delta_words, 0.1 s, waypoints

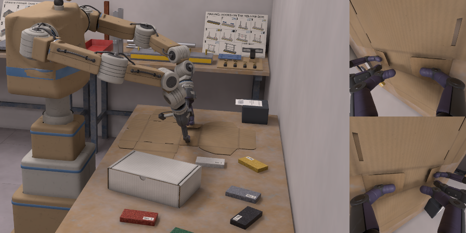R 80 756 1929, 26 81 53, -3 -54 84, 48, tips 0 -33 131, 0 32 131. L 90 757 2021, 12 81 -57, 23 54 81, 47, tips 0 32 131, 0 -32 130. Base. Camera 786, 1 34 94, 100 -3 0

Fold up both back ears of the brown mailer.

R left 2 tipaway 1 open 1t500500501i500500500 L right 0 tipnear 1 tipleft 1 open 1t500501501i500500500 B500500500
